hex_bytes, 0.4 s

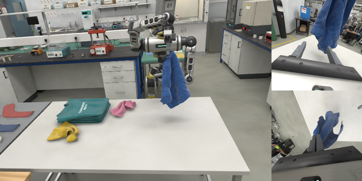R 166 310 1145, -8 89 -45, 16 45 88, 2. L 187 565 1314, 38 9 -92, -92 0 -38, 70. Base. Camera 1571, -4 42 91, 100 8 0

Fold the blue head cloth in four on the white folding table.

800800800800800800F8F8008008008008008005D0800800800
